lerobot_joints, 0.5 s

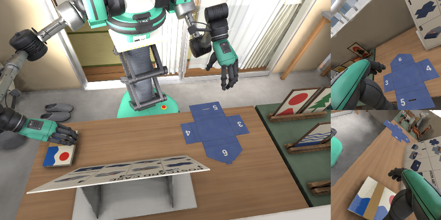R joints 48 70 -33 63 109 -88 -85, 475 -502 75, -2 0 -100, 35 94 -1, 96, tips 15 -21 117, 21 116 118, 4 116 119, -13 117 115, -28 114 95. L joints 53 7 -17 108 10 -112 19, 562 135 226, 0 0 -100, -100 0 0, 96, tips 15 12 123, 21 -106 124, 4 -106 125, -13 -107 122, -28 -104 102. Torso joints 216. Base. Camera 952 -273 695, -55 27 -79, 42 91 2
{"right_j1.pos": 48.2, "right_j2.pos": 70.1, "right_j3.pos": -32.9, "right_j4.pos": 62.8, "right_j5.pos": 109.1, "right_j6.pos": -87.6, "right_j7.pos": -85.0, "right_grip.pos": 100, "right_thumb_x.pos": 14.9, "right_thumb_y.pos": -21.0, "right_thumb_z.pos": 117.4, "right_index_x.pos": 21.0, "right_index_y.pos": 116.2, "right_index_z.pos": 118.0, "right_middle_x.pos": 3.9, "right_middle_y.pos": 115.7, "right_middle_z.pos": 119.0, "right_ring_x.pos": -12.5, "right_ring_y.pos": 117.1, "right_ring_z.pos": 115.5, "right_little_x.pos": -28.1, "right_little_y.pos": 114.2, "right_little_z.pos": 95.0, "left_j1.pos": 52.9, "left_j2.pos": 7.4, "left_j3.pos": -16.6, "left_j4.pos": 107.9, "left_j5.pos": 9.7, "left_j6.pos": -112.2, "left_j7.pos": 19.5, "left_grip.pos": 100, "left_thumb_x.pos": 15.0, "left_thumb_y.pos": 12.0, "left_thumb_z.pos": 123.1, "left_index_x.pos": 21.1, "left_index_y.pos": -105.7, "left_index_z.pos": 124.2, "left_middle_x.pos": 4.0, "left_middle_y.pos": -106.2, "left_middle_z.pos": 125.3, "left_ring_x.pos": -12.6, "left_ring_y.pos": -106.9, "left_ring_z.pos": 121.5, "left_little_x.pos": -28.2, "left_little_y.pos": -104.4, "left_little_z.pos": 102.2, "t1.pos": 216.5, "forward.pos": 0.0, "left.pos": 0.0, "turn_left.pos": 0.0}

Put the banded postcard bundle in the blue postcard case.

{"right_j1.pos": 48.6, "right_j2.pos": 68.8, "right_j3.pos": -33.3, "right_j4.pos": 61.2, "right_j5.pos": 108.2, "right_j6.pos": -88.1, "right_j7.pos": -86.7, "right_grip.pos": 100, "right_thumb_x.pos": 14.9, "right_thumb_y.pos": -20.7, "right_thumb_z.pos": 118.4, "right_index_x.pos": 21.0, "right_index_y.pos": 115.0, "right_index_z.pos": 118.7, "right_middle_x.pos": 3.9, "right_middle_y.pos": 115.1, "right_middle_z.pos": 120.1, "right_ring_x.pos": -12.6, "right_ring_y.pos": 115.6, "right_ring_z.pos": 116.5, "right_little_x.pos": -28.1, "right_little_y.pos": 112.7, "right_little_z.pos": 96.6, "left_j1.pos": 52.9, "left_j2.pos": 7.3, "left_j3.pos": -16.6, "left_j4.pos": 107.9, "left_j5.pos": 9.7, "left_j6.pos": -112.2, "left_j7.pos": 19.5, "left_grip.pos": 100, "left_thumb_x.pos": 15.0, "left_thumb_y.pos": 12.0, "left_thumb_z.pos": 123.1, "left_index_x.pos": 21.1, "left_index_y.pos": -105.7, "left_index_z.pos": 124.2, "left_middle_x.pos": 4.0, "left_middle_y.pos": -106.2, "left_middle_z.pos": 125.3, "left_ring_x.pos": -12.6, "left_ring_y.pos": -106.9, "left_ring_z.pos": 121.5, "left_little_x.pos": -28.2, "left_little_y.pos": -104.4, "left_little_z.pos": 102.2, "t1.pos": 216.5, "forward.pos": 0.0, "left.pos": 0.0, "turn_left.pos": 0.0}
